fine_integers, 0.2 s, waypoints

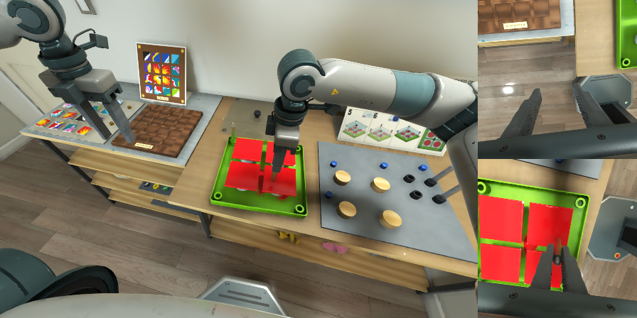R 472 -37 172, 0 -1 -100, -100 0 0, 15. L 431 390 257, 0 0 -100, 0 -100 0, 60. Base. Camera 131 15 587, 63 11 -76, 17 -99 0
47241,-3702,17153,22144,-22222,55,1459,43088,38961,25691,31401,-32,13,6007,0,0,0

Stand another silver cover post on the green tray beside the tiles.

44895,4201,17575,22192,-22268,-23,659,43084,38958,25696,31400,-33,20,6008,-4,3,4
